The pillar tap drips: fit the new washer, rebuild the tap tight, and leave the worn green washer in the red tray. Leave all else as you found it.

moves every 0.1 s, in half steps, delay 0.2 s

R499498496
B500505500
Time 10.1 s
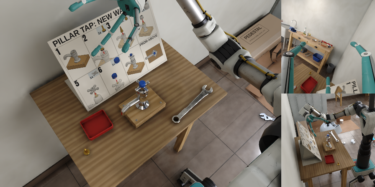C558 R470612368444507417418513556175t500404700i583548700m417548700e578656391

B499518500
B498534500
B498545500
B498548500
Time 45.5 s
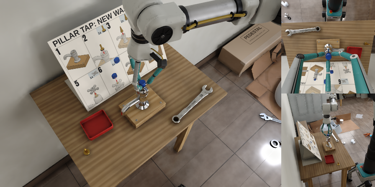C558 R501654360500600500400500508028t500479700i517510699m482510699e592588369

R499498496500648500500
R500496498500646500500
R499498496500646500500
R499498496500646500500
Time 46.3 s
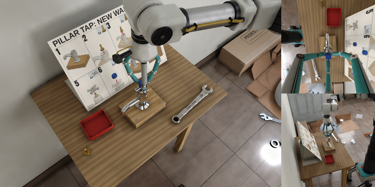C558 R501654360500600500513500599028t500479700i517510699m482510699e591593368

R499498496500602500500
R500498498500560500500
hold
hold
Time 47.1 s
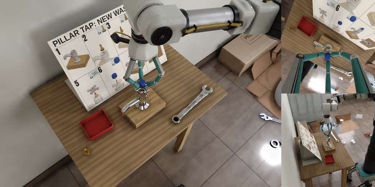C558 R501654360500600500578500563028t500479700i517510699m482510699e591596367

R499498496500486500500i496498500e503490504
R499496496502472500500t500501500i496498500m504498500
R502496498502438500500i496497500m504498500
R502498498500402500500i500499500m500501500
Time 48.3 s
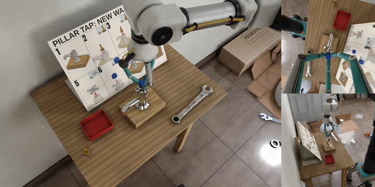C558 R501654360500600500446500584017t500485699i512509699m488508699e592590369

R502496498500354500500
R502496498500354500500
R502496498500356500500
R502496498502356500500
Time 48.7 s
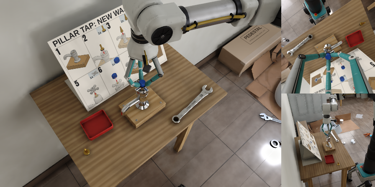C558 R501654360500600499402500520017t500485699i512509699m489508699e592587370

R502496498502356500500e503482504
R502496498502354500500t500510497i488487494m511491495
R502496498500354500500
R502498498500354500500
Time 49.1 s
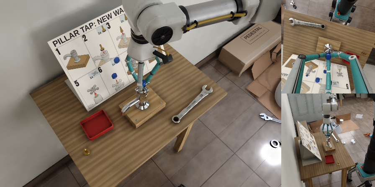C558 R501654360500600500417500445017t500486699i512509699m488509699e592585370

R502496498500354500500
R502496498500354500500e500486502
R502496500500356500500
R500496500502356500500
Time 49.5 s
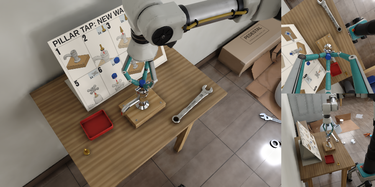C558 R501654360500600500482500402017t500485699i512508699m487507699e592583370

R500496500502356500500
R500496498502354500500m514493495e500486502
R500496498500354500500
R502496498500354500500
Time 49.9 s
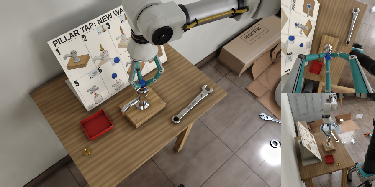C558 R501654360500600500558500418017t500485699i512508699m487507699e592581371

R502496498500354500500
R502496498500362500500
R500496498500400500500
R500498498500442500500
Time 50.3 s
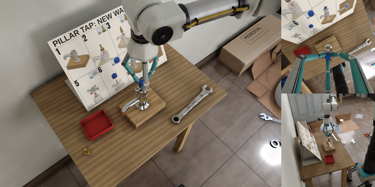C558 R501654360500600500599500484017t500484699i512507699m487507699e592580371

hold
hold
hold
Ri487491494m513494495
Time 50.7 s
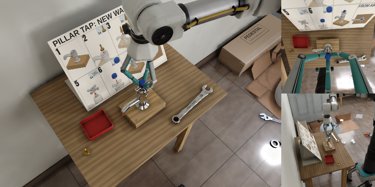C558 R501654360500600500600500509017t500484699i513507699m487507699e592580371

Rt500509497i490493496m510496496
R500496498500504500500t500503499i497497499m503498499
R500496498500512500500t500499500i501500500m499500500e504494501
R500496498500550500500t500499500i502500500m499501500
R500498498500592500500t500498500i502501500m499501500
R500498498500624500500t500498500i502501500m498501500
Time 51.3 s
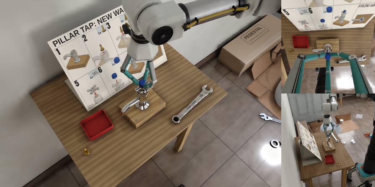C558 R501654360500600500600500505020t500483700i514508699m486508699e592579371

R499498496500638500500t500497500i502502500
R499498496502644500500t500498500m498500500e504508499
R499498496502646500500i502501500
R499498496500648500500m499501500
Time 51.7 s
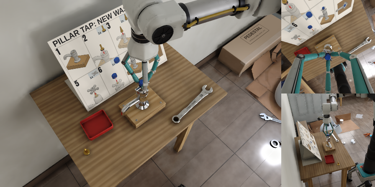C558 R501654360500600499583500444025t500480700i516509699m484509699e592581371

R499498496500648500500
R500498498500648500500e504508499
R500498498500648500500
R499496496500646500500
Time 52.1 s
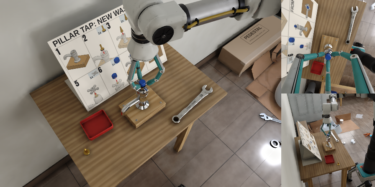C558 R501654360500600500517500401028t500479700i517510699m483510699e592583370

R499498496500646500500
R499498496500648500500
R500498498500648498500
R500498498500648498500e500510498
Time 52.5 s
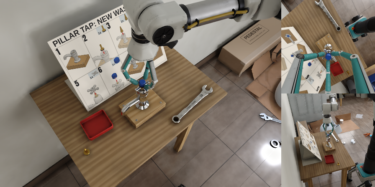C558 R501654360500600500440500420028t500479700i518510699m483510699e592584370

R499498496500648500500
R499498496500646500500
R499498496500646500500
R500498498500646500500
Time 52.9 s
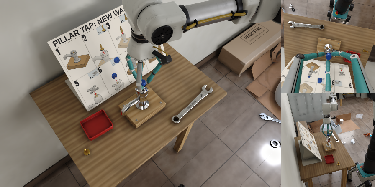C558 R501654360500600500401500488028t500479700i518510699m483510699e592586370

R500498498500648500500e502512498
R499498496500648500500
R499498496500648500500
R499498496500648500500
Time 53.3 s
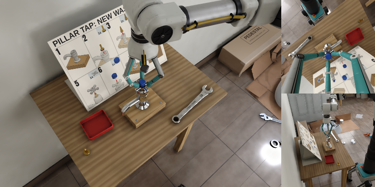C558 R501654360500600500423500564028t500479700i518510699m483510699e592589369

R499498496500648500500
R499498496500648500500e504512497
R499498496502646500500
R500496498502646500500
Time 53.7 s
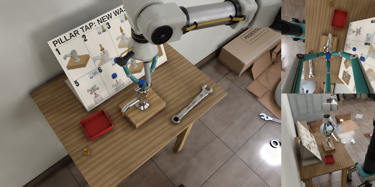C558 R501654360500600499493501600028t500479700i518510699m483510699e592592369

R500496498500640500500
R502498498500602500500
R499498496500560500500
R499498496
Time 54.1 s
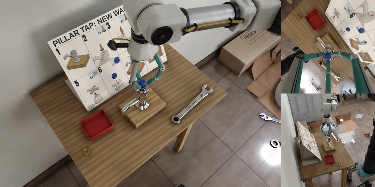C558 R501654360500600500565500576028t500479700i518510699m483510699e591594368

R499498496
hold
hold
R500498498500498500500t500503500i498499500m502499500
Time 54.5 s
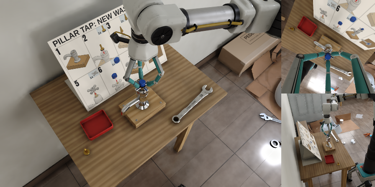C558 R501654360500600500578500563028t500479700i518510699m483510699e591595368

R500498498500494500500t500505500i496498500m504498500
R500498498500486500500t500505500i496498500m504498500
R499498496500472500500t500501500i496498500m504498500
R501498496500438500500i496498500m504498500
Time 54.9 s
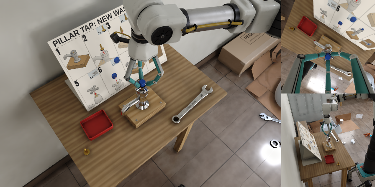C558 R501654360500600500576500565021t500483700i514508699m486508699e591595368

R502498498500402500500i499500500m500500499
R500498498500374500500t500506498i496497498m505498498e505480505
R499496496500362500500t500511497i490493496m510495497
R499496496500358500500t500514495i487490494m513493495
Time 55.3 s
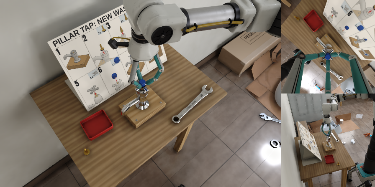C558 R501654360500600500541500591019t500483700i513508700m487507699e591593368

R499496496500356500500t500512496
R500496498500354500500i486490494m512492495
R500496498500354500500e505480505
R500496498500354500500m511492496
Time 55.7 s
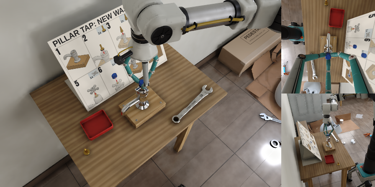C558 R501654360500600500464501593017t500485699i513508699m489508699e591590369

R501496496500356500500
R502496498500356500500
R502496498500354500500i487489494e505484503
R502496498500354500500
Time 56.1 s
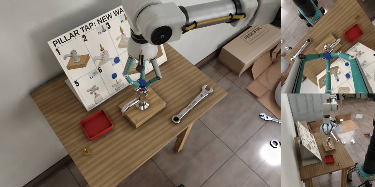C558 R501654360500600500408500540017t500485699i513509699m488508699e591588369

R502496498500354500500
R502496498500354500500
R502496498500356500500e505484503
R502496498500356500500
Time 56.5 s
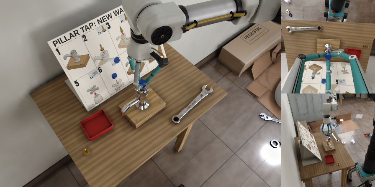C558 R501654360500600500408500462017t500485699i513509699m488508699e592586370

R502496498500356500500
R502496498500354500500
R502496498500354500500t500509497i487488494m513492495
R502496498500354500500e507484503
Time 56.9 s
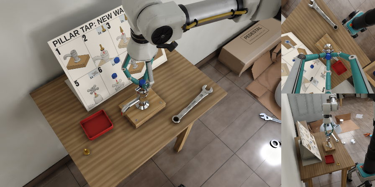C558 R501653360500600500463500407017t500485699i512508699m488508699e592583370

R502496500500354500500
R502496500500354500500
R502498500500356500500
R502498500500356500500
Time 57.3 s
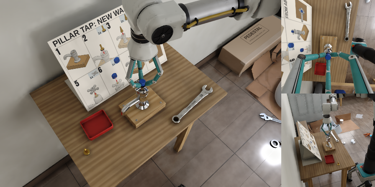C558 R501653360500600500541500409017t500485699i513507699m488508699e592581371

R502496500502356502500e502484502
R500494498502354502500
R500492498500362502500
R500492498500398500500
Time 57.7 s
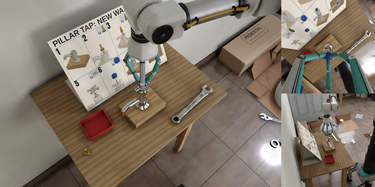C558 R501653360500600500594500465017t500484699i513507699m488508699e592579371

R500492498
hold
hold
Ri486491494m511492495
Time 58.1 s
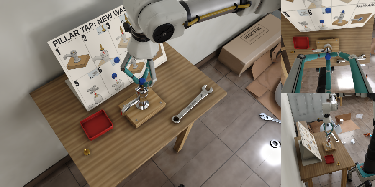C558 R501652360500600500600500508017t500484699i513506699m489508699e592578371

hold
R499498496
hold
hold
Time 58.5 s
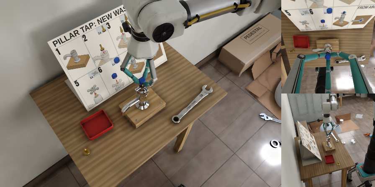C558 R501652360500600500600500509016t500484699i513506699m488507699e592578371

R499490496
R499484494
R500474486
R501472471500502500500m511491495
R502484453
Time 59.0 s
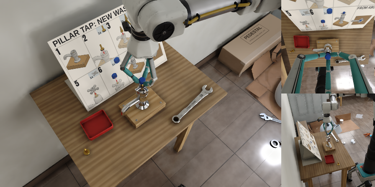C558 R501650360500600500600500509016t500484699i513506699m488507699e592577371

R502502433500504500500
R501526416500506500500
R502546406500508500500
R503566400500510500500
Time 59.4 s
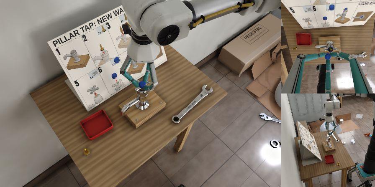C558 R501650351500600500600500507016t500484699i512506699m488507699e591578371

R502582398500512500500
R503592404500514500500
R502600410500514500500
R503602424500512500500e481564483
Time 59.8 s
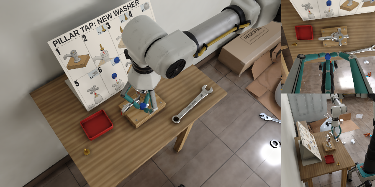C558 R501662336500600500600500501016t500484699i512506699m488506699e586586369

R503602437498510500500e485560482
R502596453500508500500
R502588463500508500500
R500578476500506502500
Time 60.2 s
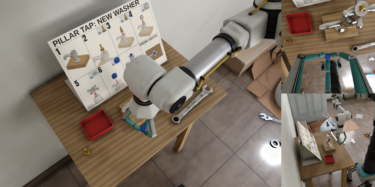C558 R502678325500600500600500494016t500484699i512506699m488506699e582596366

R501568484
R500556490500504502500
R501546494
R499534494
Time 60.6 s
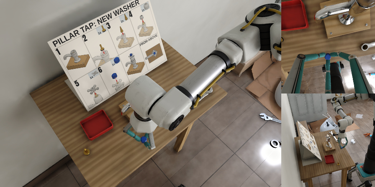C558 R502690322500600500600500492016t500484699i512506699m488506699e582603364

R499524496
R500512498
hold
Rt501511497i486491494m510492495
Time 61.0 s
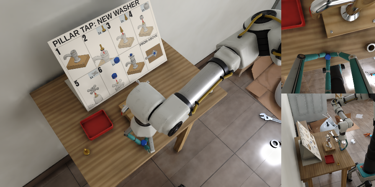C558 R502695322500600500600500491016t500484699i512506699m488506699e582605363

hold
hold
Rt500505498i493495497m506496498
Rt500501500i501500500m501500500
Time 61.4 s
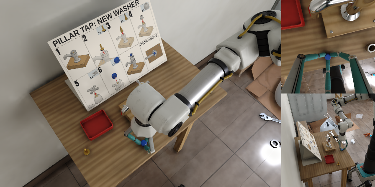C558 R502695322500600500600500491017t500484699i512507699m487506699e582605363

R500498498500502500500t500499500m500501500
Rt500499500i501501500m499501500
R500496498t500498500i502501500m498501500
R499494496t500498500i502501500m498501500
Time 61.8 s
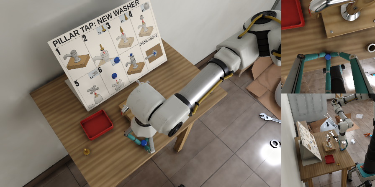C558 R502695322500600500600500490020t500482699i514508699m486508699e582605363

R499486496t500492500i508504500m492505500
R500474498500498500500t500487500i512507500m487507500
R500450500t500486500i513508500m486508500
R498426502t500492500
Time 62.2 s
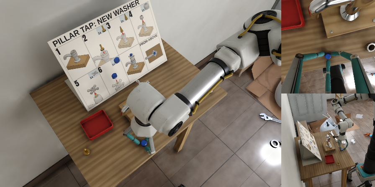C558 R502694322500600500599500490039t500473700i522512699m478512699e582605363

R500398510
R500380520
R501370538502502498500
R503368552
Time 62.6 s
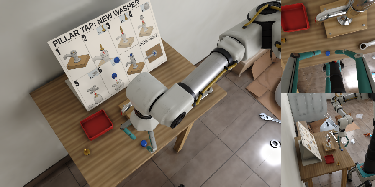C558 R502680324499600500600501491057t500465700i530517699m469517699e583597366

R502374569
R505384584
R503400599
R505416607500502500500
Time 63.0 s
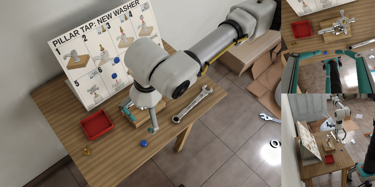C558 R502660334500600500599500490057t500465700i530517699m469517699e587585370

R505440607
R506464601
R504496581
R503524560
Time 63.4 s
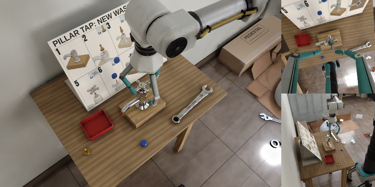C558 R503649351500600500599500489057t500465700i530517699m469517699e593578371

R500542535
R501548516
R499540504
R500528498
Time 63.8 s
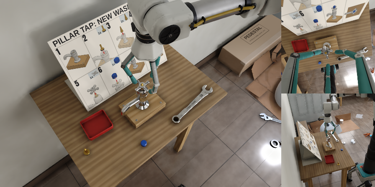C558 R504654359500600500599500489057t500465700i530517699m469517699e595581371

R499516496
hold
hold
hold
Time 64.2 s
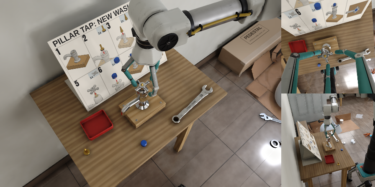C558 R504658360500600500599500489057t500465700i530517699m469517699e595583371

hold
R500498498t500505500i496498500m504498500
hold
Rt500505500m504498500
Rt500505500i497498500m504498500
Rt500505500i497498500m504498500
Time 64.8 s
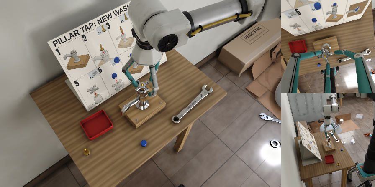C558 R504659360500600500599500489049t500469700i527515699m472516699e595583371

Rt500505500i497498500m504498500
Rt500499500i497498501m499500501
Ri496498500m499500500
Rt500506499i496498499m505497499
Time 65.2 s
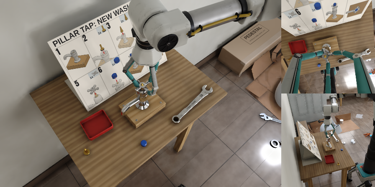C558 R504658360500600500599500489043t500472700i524514699m475515700e595583371

Rt500513497i489493496m514492496
Rt500519494i482489493m521488493
Rt500519495i480488493m521487493
R499494496t500518495
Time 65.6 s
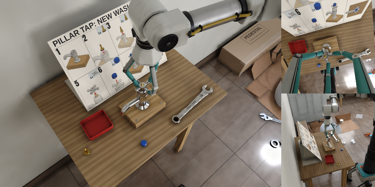C558 R504659360500600500599500489040t500474699i522513699m477515699e595583371

R501486496m520486493
R501472496
R501456496
R498448488e496472503
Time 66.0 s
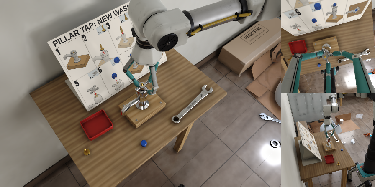C558 R504657360500600500599500489039t500474699i521513699m477515699e595582371

R492448477500502500500e488474502
R481462459500504500500e476482500
R471488438e465498498
R463516419500506500500e452516494
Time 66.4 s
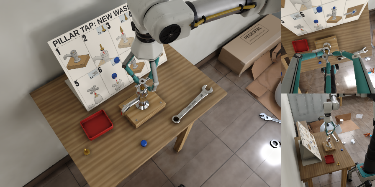C558 R503650357500600500599500488039t500474699i521513699m477515699e593578371

R459542406500508500500e441528490
R455560396500510500500
R452574391500510500500
R452584389500510500500
